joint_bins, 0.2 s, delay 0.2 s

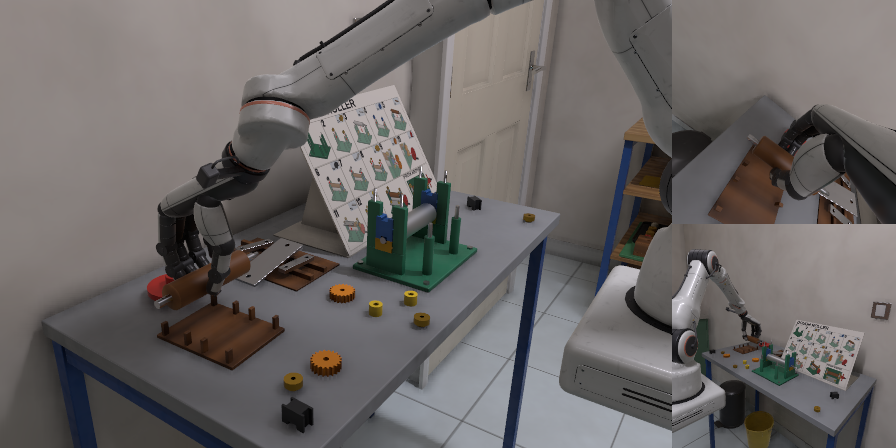R joints -34 30 93 -46 34 50, 666 360 87, -1 1 -100, 100 7 -1, 33, tips 23 42 175, 30 96 178, 5 96 178, -18 95 173, -39 95 156. Torso joints 483. Base. Camera 51 881 496, 54 -76 -38, -81 -58 1

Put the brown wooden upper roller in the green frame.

139 111 140 147 137 99 34 127 127 129 128 128 128 128 128 128 128 128 128 128 128 128 128 128 128 128
